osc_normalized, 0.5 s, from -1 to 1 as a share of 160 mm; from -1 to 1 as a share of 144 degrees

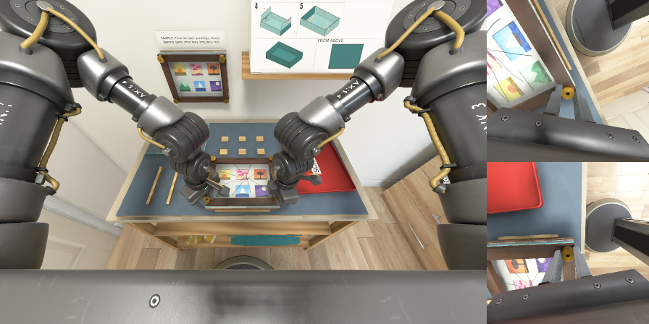R 362 -118 78, 0 0 -100, -98 -19 0, 22. L 360 126 79, 0 0 -100, -76 64 0, 22. Base. Head 0 53. Camera 124 0 597, 61 0 -79, 0 -100 0

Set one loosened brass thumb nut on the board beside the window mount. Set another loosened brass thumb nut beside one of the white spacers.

[0.000, 0.000, 0.000, 0.000, 0.000, 0.416, 1.00, 0.000, 0.000, 0.000, 0.000, 0.000, 0.414, 1.00, 0.000, 0.000, 0.000, 0.000, 0.000]
